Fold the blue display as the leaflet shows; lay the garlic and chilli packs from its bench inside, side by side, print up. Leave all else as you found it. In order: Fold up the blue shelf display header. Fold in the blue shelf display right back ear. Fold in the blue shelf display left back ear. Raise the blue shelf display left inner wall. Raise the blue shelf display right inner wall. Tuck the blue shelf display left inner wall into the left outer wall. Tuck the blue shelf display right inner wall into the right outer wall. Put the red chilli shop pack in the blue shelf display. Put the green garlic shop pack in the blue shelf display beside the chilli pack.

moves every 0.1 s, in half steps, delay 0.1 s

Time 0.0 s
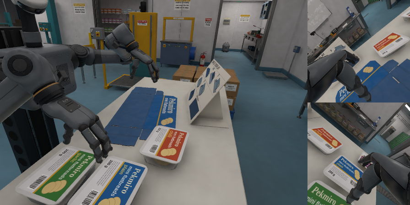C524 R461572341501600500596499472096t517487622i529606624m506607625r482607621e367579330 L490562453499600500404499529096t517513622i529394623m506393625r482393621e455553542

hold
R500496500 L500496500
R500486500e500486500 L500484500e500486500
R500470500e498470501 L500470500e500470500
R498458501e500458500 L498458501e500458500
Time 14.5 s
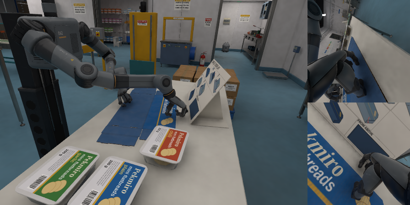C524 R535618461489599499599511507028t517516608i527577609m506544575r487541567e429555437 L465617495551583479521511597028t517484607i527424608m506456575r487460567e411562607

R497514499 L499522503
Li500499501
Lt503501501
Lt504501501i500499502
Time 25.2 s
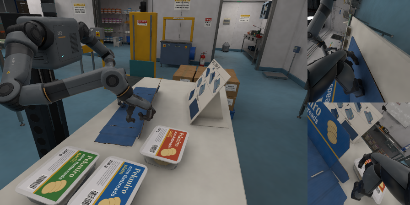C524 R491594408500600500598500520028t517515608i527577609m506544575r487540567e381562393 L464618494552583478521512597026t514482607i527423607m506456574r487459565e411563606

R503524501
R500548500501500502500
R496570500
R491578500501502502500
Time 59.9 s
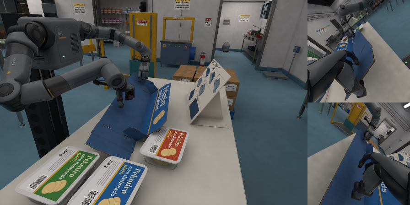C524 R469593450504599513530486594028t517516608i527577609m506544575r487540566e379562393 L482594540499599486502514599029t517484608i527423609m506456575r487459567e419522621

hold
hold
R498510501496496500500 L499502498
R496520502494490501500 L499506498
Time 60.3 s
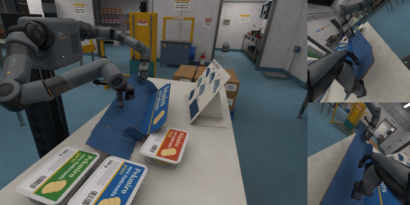C524 R469594450504599512529488595028t517516608i527577609m506544575r487540566e380562393 L482594540499599486502514599029t517484608i527423609m506456575r487459567e419522621

R497524504492488502500 L499510498
R500526504492488502500 L501512497
R500530504490488503500 L501512497
R498532505490488503500 L500514496
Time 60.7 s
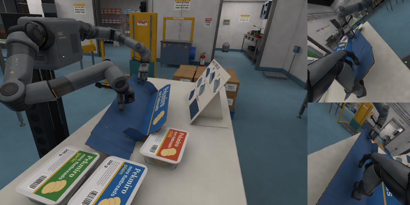C524 R468600451501600506520494598028t517516608i527577609m506544575r487540566e383562394 L482597539499599486502514599029t517484608i527423609m506456575r487459567e419524620

R499534507494492501500 L498516496
R500536509 L498516496
R500536509 L498518496t500499499
R500536509 L500518496
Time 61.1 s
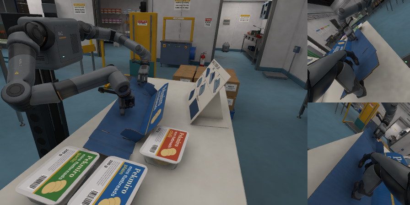C524 R468608453501600503517497599028t517516608i527577609m506544575r487540566e385564396 L481600539499599486502514599028t517484608i527423609m506456575r487459567e420526620

R499536507 L500516496
R501534506 L500514496
R501532506 L499512498
R501532506 L499510498t500501500
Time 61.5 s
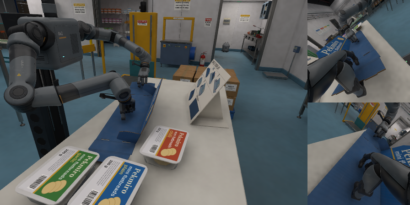C524 R469615454500600503517497599028t517516608i527576608m506544575r487540566e385566398 L481604538499599486502514599027t517483607i527423609m506456575r487459567e420528619

R500532504i500501501 L499508498
R500530504 L498508496
R498520505
R497520504501498502500
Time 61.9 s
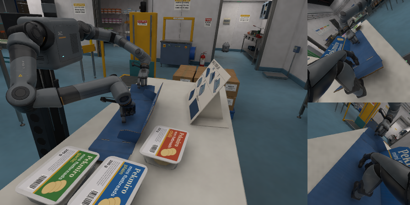C524 R469618454501600502517498599027t517516607i527577609m506544575r487540566e385567399 L481605537499599486502514599028t517484608i527423609m506456575r487459567e421529619

R498520505t500499501 L504502500
hold
L504498498
Rt499499501 L500484484
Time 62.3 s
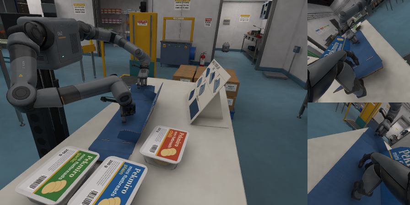C524 R469618455501600501516498599028t518516607i527576609m506544575r487540566e386567399 L481605537499599486502514599028t517484608i527423609m506456575r487459567e421529619

L501468468500498500500
L497460452
L495458441e518486490
L493466433t500500501e524492485
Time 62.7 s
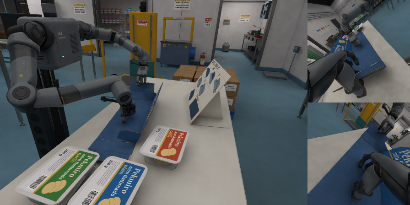C524 R469618455501600501516499599028t518515608i527576609m506544575r487540566e386567399 L480598530500599486501514599029t517484608i527423609m506456575r487459567e422528618

R499520503 L493476429e529504478
Ri500502501 L491488425e530512475
L492500427e530514472
L493506433t500500499
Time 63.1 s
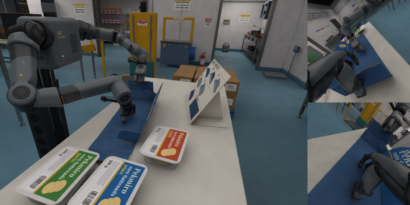C524 R469618455501600501516499599028t518515608i527576609m506544575r487540566e386566399 L477594513499599486501514599029t517485608i527423609m506456575r487459567e430528612

Rt499500501 L496508447
L498508471t500499499r500501500
L502506492
hold
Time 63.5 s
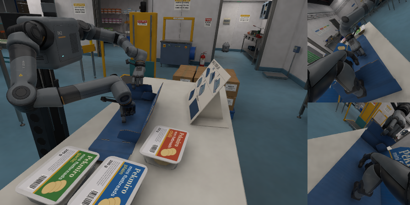C524 R469618455501600501516498599028t518516607i527577609m506544575r487540566e386567399 L476594506500599487502513599030t517485608i527423609m506456575r487460567e433531609

Lt500498499
R498520505 L504504503
R499520512 L507504517
R501520522t498499502 L510502535t500498499
R504520537i500502501 L514502559
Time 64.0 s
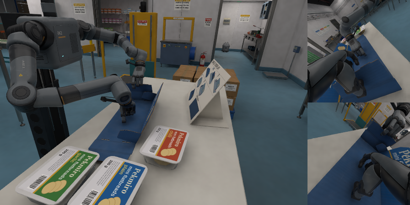C524 R469618455501600501516498599028t517516607i527577609m506544575r487540566e386567399 L476594507500599486502514599029t517484608i527423609m506456575r487460567e432530609

R505520547 L516504580
R506520553 L518506592t500501500r500500501
R505520556 L517508595t500501501
R505520556t500500502 L517508595e465474528
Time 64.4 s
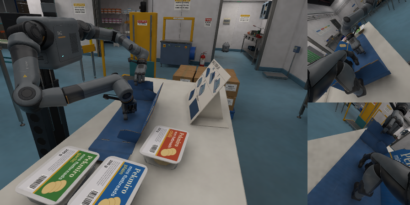C524 R470618464501600501516499599029t516515608i527577609m506544575r487540566e390569403 L479594524500599486501514599027t517483607i527423609m506456575r487460567e423526618

R505520556 L518508592
R504520554 L519510590
R505520556t501501502 L517512591
R506520558 L519510594
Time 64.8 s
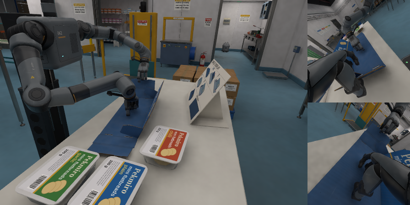C524 R472618475501600501516499599029t516515608i527577609m506544575r487540566e394571408 L482595544500599486501514599028t517484608i527423609m506456575r487460567e416522622

R506520558 L518508592
R505520552 L517494586
R502520542i500502500 L515476578e488476507
R500520530 L514456568e488468507
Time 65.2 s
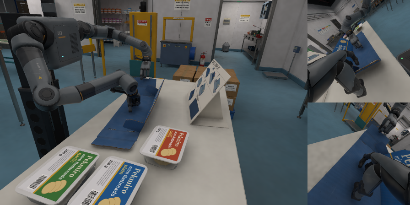C524 R473618485501600501516499599029t517515608i527577609m506544575r487540566e398572412 L484596561500599486501514599028t517484608i527423609m506456575r487460567e413520624

R501520518 L511446553e488468507
R499520510 L507452535e488474504
L507466521
Rt501502502i500500501 L505484509
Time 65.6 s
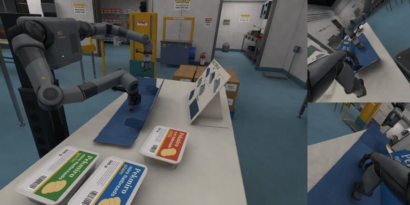C524 R474618488501600501516498599029t517515608i527579609m506544575r487540566e399573415 L486585573500599486501514599028t517484608i527423609m506456575r487460567e410513625

Ri500499501
L504502500
Ri500499500
hold
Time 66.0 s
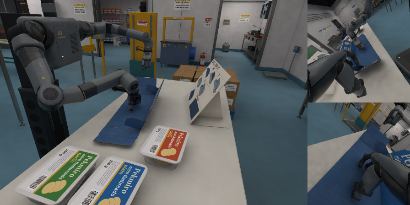C524 R474618488501600502516498599029t517515608i527578609m506544575r487540566e399573415 L486583574500599486501514599028t517484608i527423609m506456575r487460567e410512625

Ri500499500
Ri500499500
Ri500498500 L505504502
Rt500503502
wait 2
R495508491 L498504476503502501500
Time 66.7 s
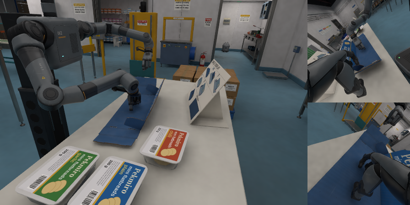C524 R474618488501600502516498599028t517515608i527576609m506544575r487540566e399573415 L487583574500599486501514599028t517484608i527423609m506456575r487460567e410513625

R493494479 L492504447507504501500
R493472463i500501500 L483502418512504501500
R492452447502502499500t501499500 L475500400515504499500
R487446434t500498499 L473504392514506497500
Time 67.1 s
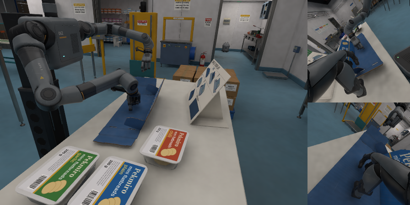C524 R473614483500600502516498599025t517518610i527576609m506544575r487540566e396571409 L484584562499600492503508600028t517484608i527423609m506456575r487460567e413514624

R483452427500502500500t500498498 L477510394511506499500e538520482
R484462416500504500500e459482458 L481522406504506500500e540526478
R482472403499504503500 L487528418502506499500e536530478
R479478398499506503500 L490532426499506498500
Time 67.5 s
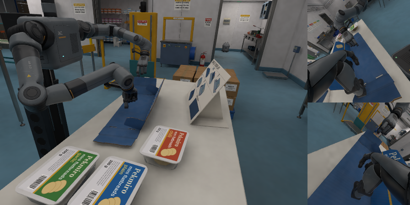C524 R469605466501600503519497598027t518516608i527577609m506544575r487540566e387566399 L480587540499600499508501600028t517484608i527423609m506456575r487460567e421520620

R475478395498506501500 L490532426497508499500
R475478395498506501500 L488532427497508499500
R479478393 L488534427497506499500
R481484394504504500500 L490540431497506499500
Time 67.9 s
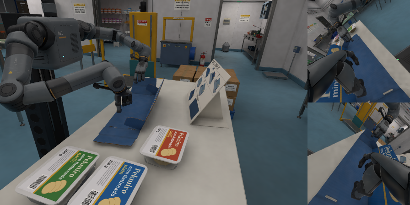C524 R464599443501600502523498597028t518516608i527577609m506544575r487540566e376560391 L477594524499600498514502599028t517484608i527423609m506456575r487460567e429528613

R485492392511504499500 L492546434
R487500389519500497500 L492554439
R492504388527498495500 L492560443e524536460
R493512390531498495500 L492566447
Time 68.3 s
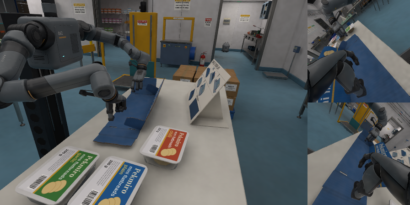C524 R461598420504599512524487596028t518516608i527577609m506544575r487540566e369557388 L475605510499600498516503599028t517484608i527423609m506456575r487460567e435537604

R493520399528498494500 L495564453
R495538428524498494500 L495556469
R495554457517498498500 L499544485
R496558480511498499500 L500532496
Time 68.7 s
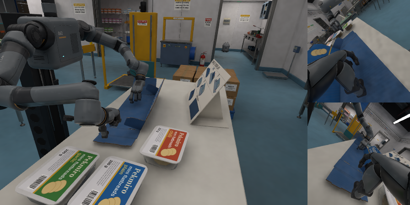C524 R460604401508594533521466592028t517516608i527577609m506544575r487540566e372560390 L474617501499600498516502599028t517484608i527423609m506456575r487460567e437544598

R499550489506498499500 L498522501
R500532496 L497522504
Lt500501501
R504504498500500500500 L496522502499502503500t500502501i500501501
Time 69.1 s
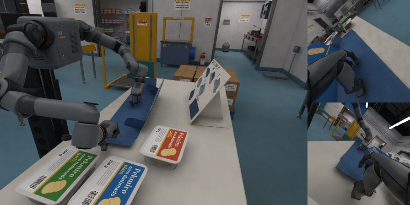C524 R459612399509593537520462590028t517516608i527577609m506544575r487540566e375562392 L475619501500600498516502599027t518483607i527422608m506456575r487460567e437545597

hold
Lt499502501
L497522504t499502501
hold
hold
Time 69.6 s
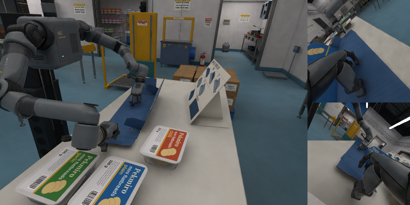C524 R459612399509592537520462590028t517516608i527577609m506544575r487540566e375562392 L475619501500600498517502599028t518484607i527423609m506456575r487460567e437545597

R506502499
Lt499502502
L497522504
Lt499503502
hold
R505508502 Lt498503502
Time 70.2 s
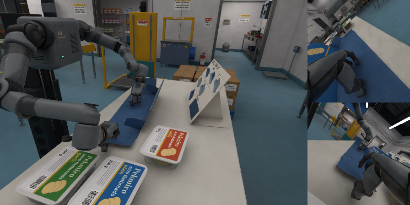C524 R460612399509592537520462590028t517516608i527577609m506544575r487540566e375562392 L475619501500600498517502599028t518484607i527423609m506456575r487460567e437545597

R510520506499500503500
R513524516
R512514526498500501500 Li500499501
R509496529
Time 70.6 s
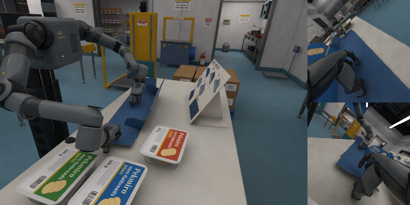C524 R461615401508593537520463591028t517516608i527577609m506544575r487540566e377563393 L474619500500600498517502599028t517484607i527424609m506456575r487460567e437545597

R507482526
R507466521500500500500
R507456526498500501500 Li500498501
R509452534492500502500t500501500
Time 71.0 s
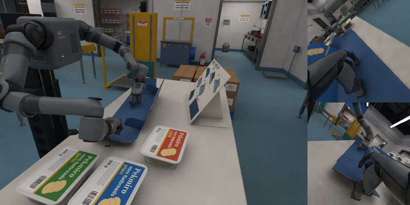C524 R462609406508593535520464591029t517515608i527577609m506544575r487540566e374562392 L474618500500600498517502599028t517485608i527424609m506456575r487460567e437545597

R511450542488500504500
R512450551487502505500
R515452560482504505500
R516460567480506504500t500502500 Lt499502502i500497501
